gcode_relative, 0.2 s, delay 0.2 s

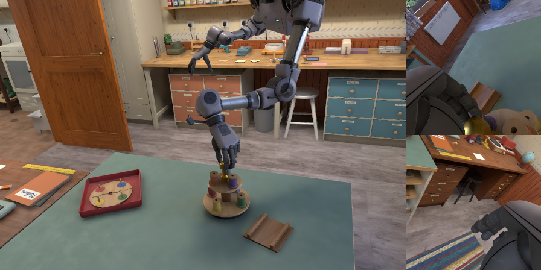R 350 -360 276, 0 0 -100, 100 0 0, 96, tips 15 -12 123, 26 105 124, 5 106 125, -16 106 122, -40 102 103. L 468 487 185, 0 0 -100, 26 -97 0, 25, tips 15 -26 124, 22 -67 125, 5 -67 125, -11 -40 64, -27 -38 58. Base. Camera 691 1377 763, -16 -88 -45, -97 22 -9

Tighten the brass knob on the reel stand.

T2 G91 G1 X0.0 Y0.0 Z0.0 A-0.1 B-0.5 C-21.9 S9.9
T2 M100 (thumb) 0.7 -1.2 -0.4
T2 M100 (index) 0.0 2.3 0.4
T2 M100 (middle) 0.0 1.7 -0.4
T2 M100 (ring) 0.0 0.0 -1.4
T2 M100 (little) -0.1 0.0 -1.6
